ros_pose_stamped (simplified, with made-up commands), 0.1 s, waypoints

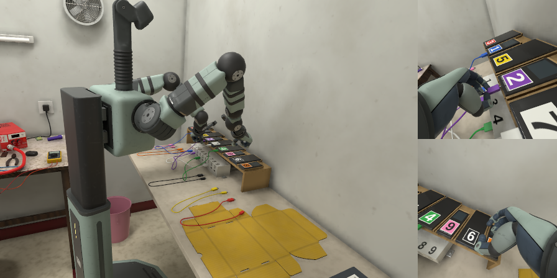R 520 -194 202, 17 47 -87, 94 -34 0, 14, tips 14 21 91, 14 58 92, 5 36 63, -8 34 55. L 569 131 102, 46 -2 -89, -5 -100 0, 0, tips 8 -33 89, 15 -50 92, 5 -37 63, -8 -33 55. Base. Camera -404 -967 647, 65 69 -33, 75 -66 8
right_pose: {position: {x: 0.5199, y: -0.1939, z: 0.2018}, orientation: {x: -0.791, y: -0.555, z: -0.212, w: 0.150}}
right_gripper: {position: 0.0138}
right_thumb: {thumb_x: 0.0141, thumb_y: 0.0208, thumb_z: 0.0906}
right_index: {index_x: 0.0143, index_y: 0.0581, index_z: 0.0918}
right_middle: {middle_x: 0.0054, middle_y: 0.0364, middle_z: 0.0625}
right_ring: {ring_x: -0.0081, ring_y: 0.0340, ring_z: 0.0555}
left_pose: {position: {x: 0.5688, y: 0.1312, z: 0.1023}, orientation: {x: 0.971, y: -0.024, z: 0.238, w: 0.006}}
left_gripper: {position: 0.0000}
left_thumb: {thumb_x: 0.0076, thumb_y: -0.0332, thumb_z: 0.0887}
left_index: {index_x: 0.0151, index_y: -0.0496, index_z: 0.0925}
left_middle: {middle_x: 0.0049, middle_y: -0.0365, middle_z: 0.0627}
left_ring: {ring_x: -0.0082, ring_y: -0.0334, ring_z: 0.0555}
base: {forward: 0.0000, left: 0.0000, turn_left: 0.000}

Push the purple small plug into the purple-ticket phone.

right_pose: {position: {x: 0.5211, y: -0.1949, z: 0.2005}, orientation: {x: -0.794, y: -0.550, z: -0.211, w: 0.150}}
right_gripper: {position: 0.0134}
right_thumb: {thumb_x: 0.0142, thumb_y: 0.0215, thumb_z: 0.0906}
right_index: {index_x: 0.0143, index_y: 0.0571, index_z: 0.0918}
right_middle: {middle_x: 0.0054, middle_y: 0.0364, middle_z: 0.0626}
right_ring: {ring_x: -0.0081, ring_y: 0.0340, ring_z: 0.0538}
left_pose: {position: {x: 0.5742, y: 0.1301, z: 0.1026}, orientation: {x: 0.970, y: -0.040, z: 0.241, w: 0.011}}
left_gripper: {position: 0.0008}
left_thumb: {thumb_x: 0.0165, thumb_y: -0.0316, thumb_z: 0.0916}
left_index: {index_x: 0.0153, index_y: -0.0472, index_z: 0.0919}
left_middle: {middle_x: 0.0047, middle_y: -0.0364, middle_z: 0.0627}
left_ring: {ring_x: -0.0082, ring_y: -0.0334, ring_z: 0.0549}
base: {forward: 0.0002, left: -0.0002, turn_left: -0.001}
